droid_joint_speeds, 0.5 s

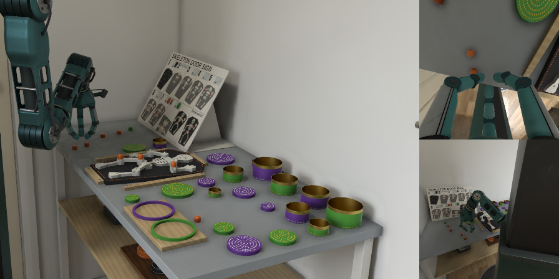R joints -80 -1 131 19 -94 156, 102 313 62, 1 0 -100, 36 -93 1, 19, tips 0 -18 152, 15 9 152, -15 9 152. Torso joints 641. Base. Camera 658 -1321 593, -9 95 -30, 99 10 4

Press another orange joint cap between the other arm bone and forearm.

[-0.19, 0.03, -0.21, -0.06, 0.19, 0.02, 0.87, 0.000, 0.000, 0.000, 0.000, 0.000, 0.000, 0.000, 0.000, 0.000, 0.000, 0.000, 0.000, 0.000]
